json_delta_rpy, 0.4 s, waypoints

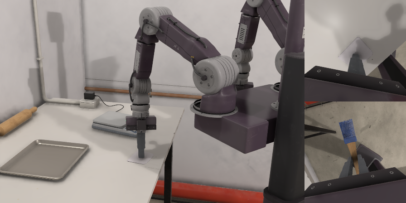R 320 -197 86, 0 0 -100, -70 -71 0, 18. L 335 283 16, -19 10 -98, -44 -90 -1, 0. Camera -699 900 632, 80 -51 -32, -54 -84 1

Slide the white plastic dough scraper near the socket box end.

{"right": {"position": {"x": 0.8, "y": 0.0, "z": -0.6}, "grip": 0.00}, "left": {"position": {"x": 84.3, "y": -138.6, "z": -3.6}, "rotation": {"roll": -0.6, "pitch": -0.1, "yaw": 11.3}}}
